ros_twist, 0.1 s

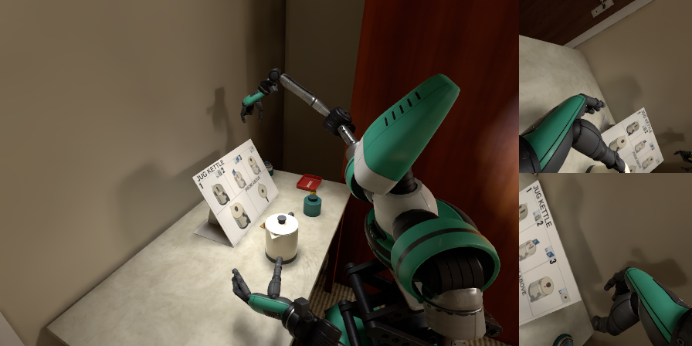R 539 -559 354, 2 -18 -98, 99 11 0, 35, tips 15 12 124, 15 81 126, 6 44 74, -10 40 66, -21 40 59. L 503 145 173, 16 -98 14, -96 -12 27, 96, tips 15 12 123, 21 -106 124, 4 -106 125, -13 -107 122, -28 -104 102. Base. Camera 479 638 705, 2 -89 -46, -100 -1 -2

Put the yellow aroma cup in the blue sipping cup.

right_twist: {linear: {x: 0.000, y: -0.003, z: -0.002}, angular: {x: 0.00, y: 0.00, z: 0.00}}
right_gripper: {position: 0.035}
right_thumb: {thumb_x: 0.000, thumb_y: 0.000, thumb_z: 0.000}
right_index: {index_x: 0.000, index_y: 0.000, index_z: 0.000}
right_middle: {middle_x: 0.000, middle_y: 0.000, middle_z: 0.000}
right_ring: {ring_x: 0.000, ring_y: 0.000, ring_z: 0.000}
right_little: {little_x: 0.000, little_y: 0.000, little_z: 0.000}
left_twist: {linear: {x: 0.000, y: 0.000, z: 0.000}, angular: {x: 0.00, y: 0.00, z: 0.00}}
left_gripper: {position: 0.096}
left_thumb: {thumb_x: 0.000, thumb_y: 0.000, thumb_z: 0.000}
left_index: {index_x: 0.000, index_y: 0.000, index_z: 0.000}
left_middle: {middle_x: 0.000, middle_y: 0.000, middle_z: 0.000}
left_ring: {ring_x: 0.000, ring_y: 0.000, ring_z: 0.000}
left_little: {little_x: 0.000, little_y: 0.000, little_z: 0.000}
cmd_vel: {linear: {x: 0.041, y: -0.241}, angular: {z: 0.01}}
